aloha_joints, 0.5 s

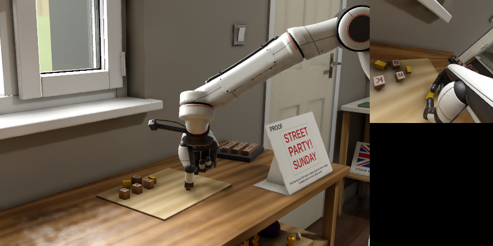R joints -18 30 93 -63 72 90, 679 63 769, 1 0 -100, 37 -93 0, 7, tips 25 46 155, 25 87 158, 9 62 105, -14 57 94, -31 55 84. Torso joints 349. Base. Camera 179 1162 1218, 42 -88 -21, -90 -43 1
[-0.313, 0.528, 1.630, -1.100, 1.261, 1.564, 0.05, 0.025, 0.046, 0.155, 0.025, 0.087, 0.158, 0.009, 0.062, 0.105, -0.014, 0.057, 0.094, -0.031, 0.055, 0.084, 0.349, 0.000, 0.000, 0.000]

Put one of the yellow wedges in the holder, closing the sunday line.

[-0.313, 0.514, 1.622, -1.099, 1.280, 1.541, 0.00, 0.024, 0.050, 0.153, 0.026, 0.081, 0.155, 0.009, 0.062, 0.099, -0.014, 0.058, 0.088, -0.030, 0.056, 0.080, 0.349, 0.000, 0.000, 0.000]
